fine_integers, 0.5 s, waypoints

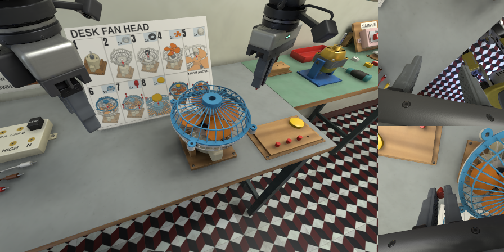R 482 -154 193, 0 0 -100, -69 72 0, 11. L 313 190 227, 0 0 -100, -63 -78 0, 58. Base. Head 2 47. Camera 120 3 413, 68 3 -73, 4 -100 0
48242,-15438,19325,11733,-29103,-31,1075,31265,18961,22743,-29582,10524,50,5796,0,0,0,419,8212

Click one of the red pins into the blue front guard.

47701,1598,22319,16047,-26978,-34,0,31263,18963,22743,-29582,10529,32,5796,-8,-2,1,392,8210
